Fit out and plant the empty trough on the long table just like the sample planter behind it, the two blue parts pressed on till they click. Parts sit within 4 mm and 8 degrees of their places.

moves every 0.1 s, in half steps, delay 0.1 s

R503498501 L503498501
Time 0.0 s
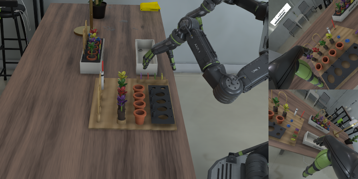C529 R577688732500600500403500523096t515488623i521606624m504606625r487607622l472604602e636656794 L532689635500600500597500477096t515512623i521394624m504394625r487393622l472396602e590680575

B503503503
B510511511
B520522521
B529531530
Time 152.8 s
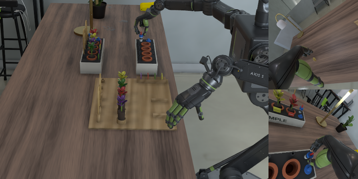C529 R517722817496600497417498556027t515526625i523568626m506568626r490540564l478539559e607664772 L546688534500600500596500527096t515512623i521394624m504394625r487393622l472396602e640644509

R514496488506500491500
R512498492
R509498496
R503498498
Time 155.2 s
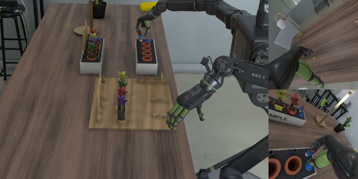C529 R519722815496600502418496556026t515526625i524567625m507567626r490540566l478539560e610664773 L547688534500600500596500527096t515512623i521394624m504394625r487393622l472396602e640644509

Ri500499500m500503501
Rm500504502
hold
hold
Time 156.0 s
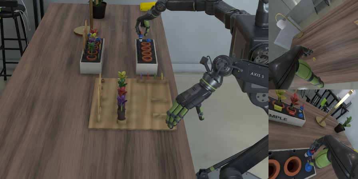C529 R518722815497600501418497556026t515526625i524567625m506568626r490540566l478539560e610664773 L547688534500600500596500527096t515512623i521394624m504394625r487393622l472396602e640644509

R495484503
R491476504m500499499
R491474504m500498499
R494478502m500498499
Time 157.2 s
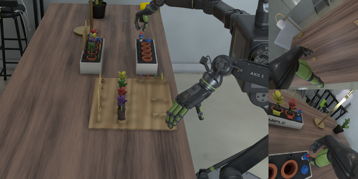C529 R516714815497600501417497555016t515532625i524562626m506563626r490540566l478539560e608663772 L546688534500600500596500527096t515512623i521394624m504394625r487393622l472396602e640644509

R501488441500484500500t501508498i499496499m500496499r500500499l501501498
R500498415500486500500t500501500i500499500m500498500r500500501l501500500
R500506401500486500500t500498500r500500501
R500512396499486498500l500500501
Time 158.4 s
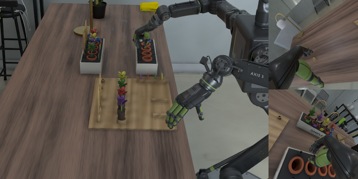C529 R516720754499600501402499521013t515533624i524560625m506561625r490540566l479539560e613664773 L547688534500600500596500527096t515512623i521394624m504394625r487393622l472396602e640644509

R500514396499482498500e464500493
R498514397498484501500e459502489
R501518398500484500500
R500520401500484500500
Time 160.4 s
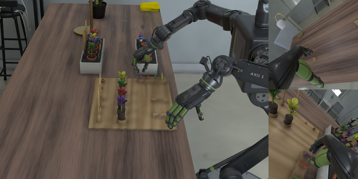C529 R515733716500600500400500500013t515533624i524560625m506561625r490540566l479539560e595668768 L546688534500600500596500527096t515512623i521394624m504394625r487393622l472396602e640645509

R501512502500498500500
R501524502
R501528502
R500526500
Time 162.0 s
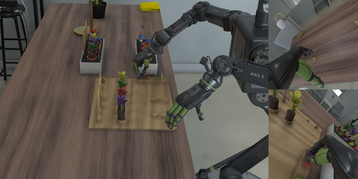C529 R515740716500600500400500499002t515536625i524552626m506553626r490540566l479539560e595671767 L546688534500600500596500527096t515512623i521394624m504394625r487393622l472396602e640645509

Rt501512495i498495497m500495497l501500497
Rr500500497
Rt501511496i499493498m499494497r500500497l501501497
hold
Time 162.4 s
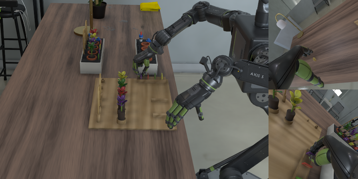C529 R515740716500600500400500499000t515538624i524552625m507553625r490540562l479539556e595671767 L546688534500600500596500527096t515512623i521394624m504394625r487393622l472396602e640645509

Rr500500497l500500498
Ri498494498r500500497l500500498
hold
R501494502r500501497l500501498
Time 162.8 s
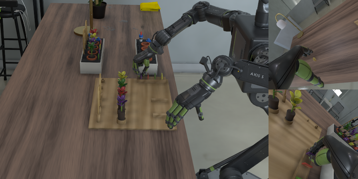C529 R515740716500600500400500499000t515538624i524552626m506553625r490540559l479540553e595671767 L546688534500600500596500527096t515512623i521394624m504394625r487393622l472396602e640645509

R501486502
R500474500
R500466500r500501499l500501499
R503456505501500502500
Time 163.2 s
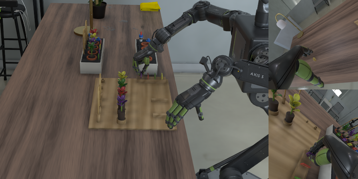C529 R515736716500600500400500499000t515538624i524552626m506553625r490541557l478541552e595670767 L546688534500600500596500527096t515512623i521394624m504394625r487393622l472396602e640645509

R507446514500500507500
R515444536500500510500t502512497r499502499
R526450567499500513500
R532460587499500513500
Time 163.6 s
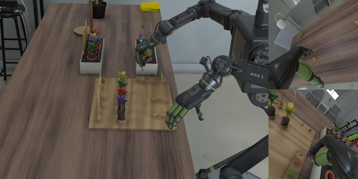C529 R518724724493600500400493499000t515538624i524552626m506553625r490543556l478542551e606665772 L546689534500600500596500527096t515512623i521394624m504394625r487393622l472396602e640645509

R538472595500500510500
R537480598500500510500
R537484601499500513500
R535488602501500512500
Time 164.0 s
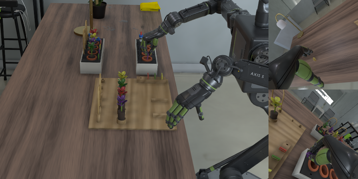C529 R526719745484599500401484499000t515538624i524552626m506553625r490543556l478542551e627661775 L547688534500600500596500527096t515512623i521394624m504394625r487393622l472396602e640645509

R536490599500500510500e577488499
R534498593500498510500e564494495
R530512584501498512500
R523524562501500509500
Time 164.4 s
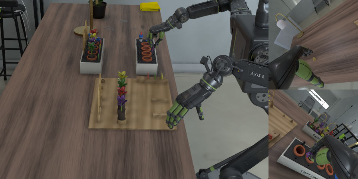C529 R533718763477597500403477498000t515538624i524552626m506553625r490543556l478542551e639660774 L547688534500600500596500527096t515512623i521394624m504394625r487393622l472396602e640644509

R511528534
R502520511
R500508500
hold
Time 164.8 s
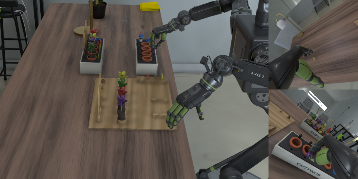C529 R535723769474597500403474499000t515538624i524552626m506553625r490543556l478542551e642658773 L547688534500600500596500527096t515512623i521394624m504394625r487393622l472396602e640644509

R500500500
hold
hold
hold
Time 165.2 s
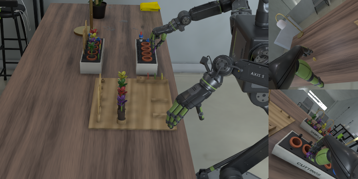C529 R535723770474597500403474499000t515538624i524552626m506553625r490543556l478542551e642658773 L547688534500600500596500527096t515512623i521394624m504394625r487393622l472396602e640644509

hold
hold
R499498498
R498498497
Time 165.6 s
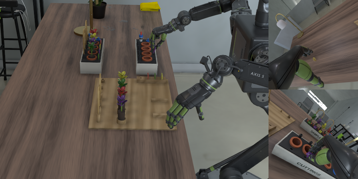C529 R535723770474597500403474499000t515538624i524552626m506553625r490543556l478542551e642658773 L547688534500600500596500527096t515512623i521394624m504394625r487393622l472396602e640644509

hold
hold
hold
R497502499497502502500
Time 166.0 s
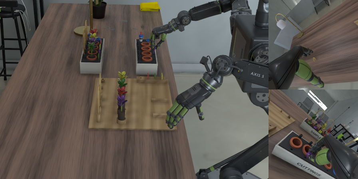C529 R535723769474597500403474498000t515538624i524552626m506553625r490543556l478542551e642659773 L547688534500600500596500527096t515512623i521394624m504394625r487393622l472396602e640644509

R497506499493506504500
R499510498493506504500
R499508498
R500504500
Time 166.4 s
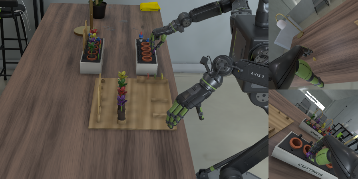C529 R535725769472596497404472503000t515538624i524552626m506553625r490543556l478542551e642659773 L547688534500600500596500527096t515512623i521394624m504394625r487393622l472396602e640644509

R503502501
R507502500
R507500500m500495498
R504500499501500497500
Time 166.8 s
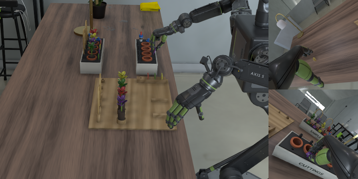C529 R536726769472596497404472503000t515538624i524552626m506553625r490543556l478542551e642659773 L547688534500600500596500527096t515512623i521394624m504394625r487393622l472396602e640644509

R502498499500500493500
R496500498499500488500
R490500500500500483500
R486502500501500480500
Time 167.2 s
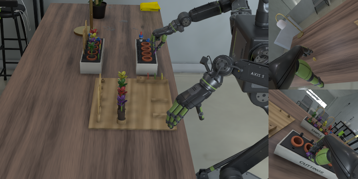C529 R536726769480598497402480503000t515538625i524552626m507553626r490543556l478542551e640659774 L547688534500600500596500527096t515512623i521394624m504394625r487393622l472396602e640644509

R484502498501500480500
R484502498500500483500
R489502498499500488500
R494504499
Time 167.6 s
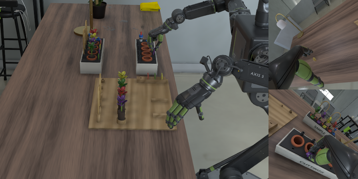C529 R533727769491600497400491503000t515538624i524552626m507553626r490543556l478542551e635660774 L547688534500600500596500527096t515512623i521394624m504394625r487393622l472396602e640644509

R497506499
R499508498
R499508498
R499508498
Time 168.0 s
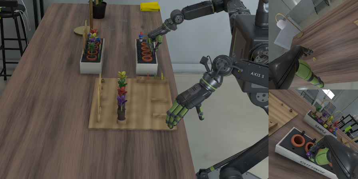C529 R533728769492600497400492503000t515538624i524552626m507553626r490543556l478542551e633660774 L547688534500600500596500527096t515512623i521394624m504394625r487393622l472396602e640644509

R500506500
hold
R500500500
hold
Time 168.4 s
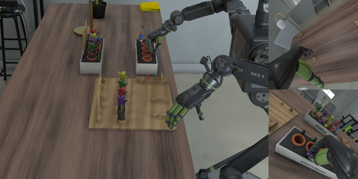C529 R533729769492600497400492503000t515538624i524552626m507553626r490543556l478542551e633660775 L547688534500600500596500527096t515512623i521394624m504394625r487393622l472396602e640644509

hold
Rt501507498i499497499m499497499
Rt500501500i500499500m500499500
Rt500498500i500502500m500502500
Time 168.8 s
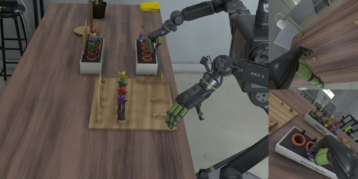C529 R533730769492600497400492503000t515538625i524552626m506553626r490543556l478542551e633660775 L547688534500600500596500527096t515512623i521394624m504394625r487393622l472396602e640644509

Rt500496500i500504500m500504500
Rt500493499i500510500m500508499r500499502l500499501
Ri500508498r500498504
Rt500498500i500510500m500504500r500499503l501498505
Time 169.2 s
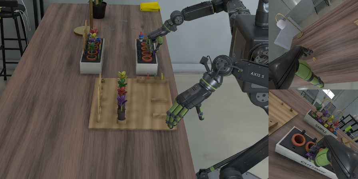C529 R533730769492600497400492503013t515531624i524558626m507560625r490542558l478541552e633660775 L547688534500600500596500527096t515512623i521394624m504394625r487393622l472396602e640644509

Rt500501500i500503499m500501500r500499506l501499504
Rt500502500
Rm500499500r500499505l500500502
Ri500499500r500500502
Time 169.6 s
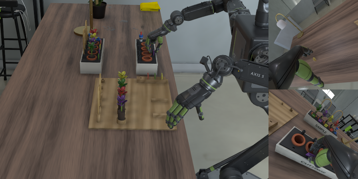C529 R533730769492600497400492503014t515532624i524561625m507561625r490541563l478540556e633660775 L547688534500600500596500527096t515512623i521394624m504394625r487393622l472396602e640644509

Rr500500502l500500502
hold
R500496500l500500502
R499490498
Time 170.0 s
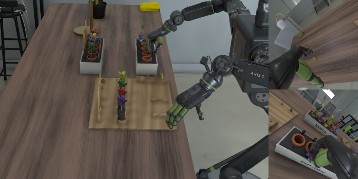C529 R533729769492600497400492503013t515532624i524561625m507561625r490540566l478540558e633660775 L547688534500600500596500527096t515512623i521394624m504394625r487393622l472396602e640644509

R499484498l501500501
R500478500
R498474489502500499500
R494476470502500496500
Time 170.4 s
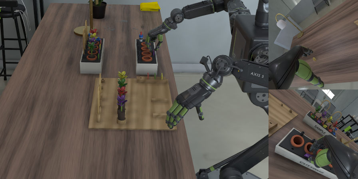C529 R533726769492600497400492503014t515532624i524561625m507561625r490540566l479540559e634660774 L547688534500600500596500527096t515512623i521394624m504394625r487393622l472396602e640644509

R490484442502498496500
R486498415502498496500
R484508398
R481514390501498497500
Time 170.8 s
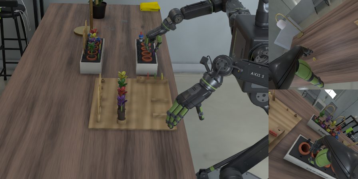C529 R531724755495600499400495502014t515532624i524561625m507561625r490540566l479540559e630660775 L547688534500600500596500527096t515512623i521394624m504394625r487393622l472396602e640644509

R482518389501498494500
R484520390
R483520396501498497500
R484522402502498496500e420520482
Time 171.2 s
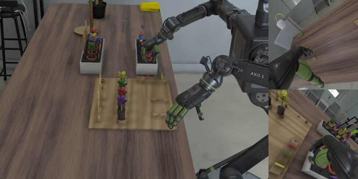C529 R527728731498600500400498501014t515532624i524561625m507561625r490540566l479540559e617664774 L547688534500600500596500527096t515512623i521394624m504394625r487393622l472396602e640644509

R488522421e430516479
R491520451501500497500e454510485
R498516475
hold
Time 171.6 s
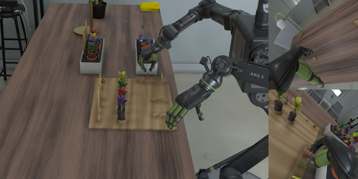C529 R524733716500600501400500500014t515532624i524561625m507561625r490540566l479540559e602668770 L546689534500600500596500527096t515512623i521394624m504394625r487393622l472396602e640644509

hold
hold
hold
hold
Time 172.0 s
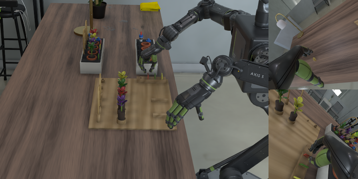C529 R524733716500600500400500500014t515532624i524561625m507561625r490540566l479540559e601668770 L547688534500600500596500527096t515512623i521394624m504394625r487393622l472396602e640644509

hold
hold
R501500502
R502500503
